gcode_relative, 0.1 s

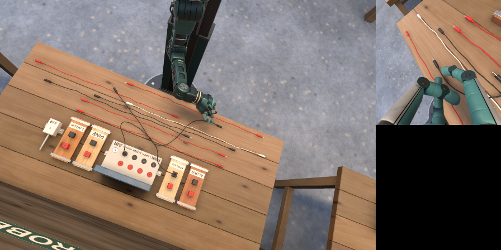R 284 287 96, 17 66 -73, 40 -72 -56, 25, tips 0 30 106, 14 8 153, -14 8 152. Base. Camera 728 119 1194, -31 5 -95, -34 93 16

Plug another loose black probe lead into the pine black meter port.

G91 G1 X-0.2 Y2.7 Z-11.8 A0.7 B5.9 C-1.3 S24.9
